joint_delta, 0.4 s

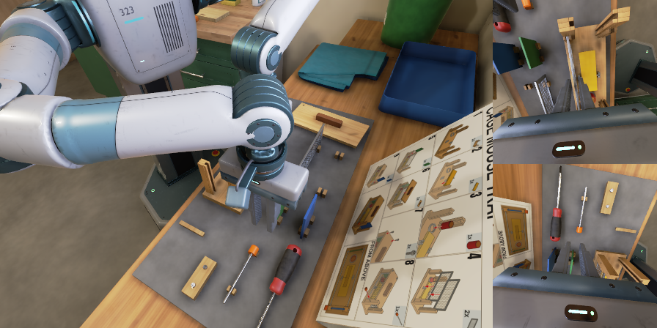R joints 94 21 -90 75 -87 91 -56, 710 -107 908, 0 0 -100, -93 -36 0, 22. L joints 113 13 -117 102 -71 65 10, 561 10 891, 0 0 -100, -93 -36 0, 18. Torso joints 618. Base. Camera 904 -269 1362, -55 38 -75, 63 78 -7

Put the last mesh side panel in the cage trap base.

R500499500499500500500500 L522536515490525536455500 B500500500
